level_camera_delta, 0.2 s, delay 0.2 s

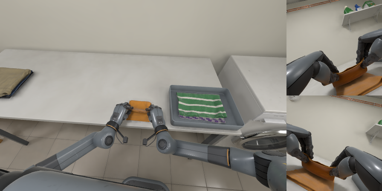R 29 612 377, -33 62 71, 5 -74 67, 0, tips 16 38 125, 24 51 125, 6 50 126, -13 47 121. L -74 610 387, 43 62 66, -6 75 -66, 0, tips 16 -36 124, 24 -51 125, 6 -50 125, -13 -47 121. Base. Head 9 52. Camera 1466, 0 78 62, 100 0 0

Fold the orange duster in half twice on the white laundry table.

R500503496504500500500t502515495i499491497m500494497r500500500 L500502495504500500500t501487496i499508497m500504498r500500500 B500500500
